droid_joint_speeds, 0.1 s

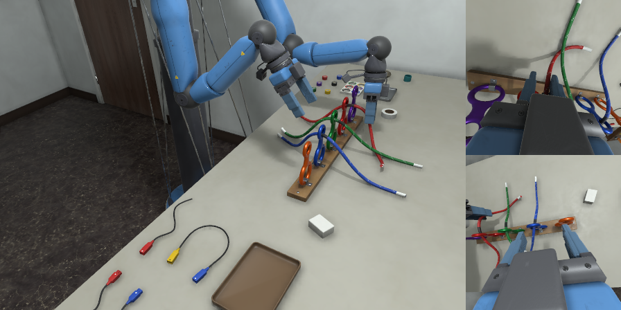R joints -10 -3 138 -2 -101 10, 468 -153 989, 56 6 -83, 1 -100 -7, 75. L joints -8 24 82 11 -98 19, 594 103 853, 10 -20 -98, 14 -97 21, 30. Torso joints 675. Base. Camera 813 -991 1442, -48 67 -56, 83 55 -6

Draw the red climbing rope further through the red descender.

[-0.01, -0.01, 0.01, -0.01, 0.00, 0.00, 0.20, 0.00, -0.43, 1.29, -0.14, -0.43, -0.08, 0.49, 0.000, 0.000, 0.000, 0.00]
